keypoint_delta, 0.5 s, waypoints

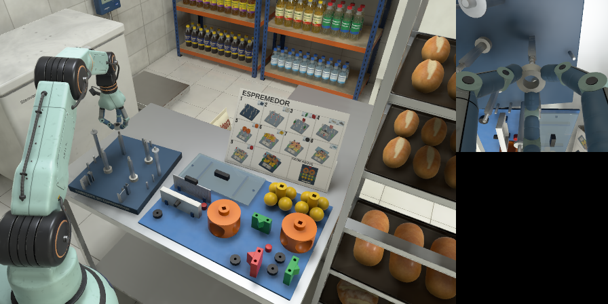R -410 839 1113, 0 100 0, 86 0 52, 24, tips 0 -20 146, 17 9 145, -18 10 145. Base. Camera 1022, 0 66 75, 100 -1 0

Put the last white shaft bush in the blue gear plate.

R497511502512500509486500493t500517492i484487490m516488491
